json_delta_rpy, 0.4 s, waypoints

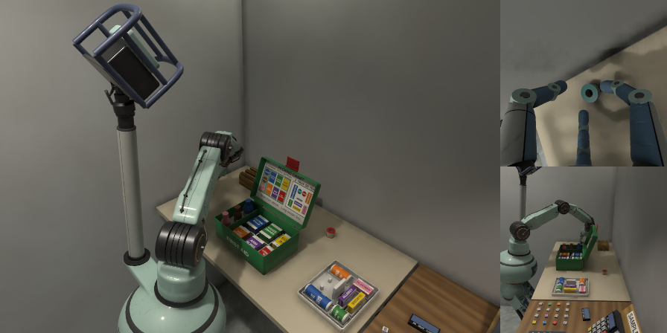R 420 520 50, -29 50 -82, 41 -71 -58, 58, tips 0 -37 147, 32 19 147, -32 19 147. Base. Camera -334 -660 962, 57 64 -51, 75 -67 -1

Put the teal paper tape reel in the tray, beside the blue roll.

{"arm": {"position": {"x": -6.8, "y": 10.6, "z": -23.3}, "rotation": {"roll": 0.0, "pitch": -0.1, "yaw": 0.0}, "grip": 0.35, "thumb": {"thumb_x": 0.0, "thumb_y": 3.7, "thumb_z": -1.1}, "index": {"index_x": -5.1, "index_y": -3.8, "index_z": -1.1}, "middle": {"middle_x": 4.8, "middle_y": -2.4, "middle_z": -1.2}}, "base": {"forward": -0.1, "left": 0.0, "turn_left": 0.0}}
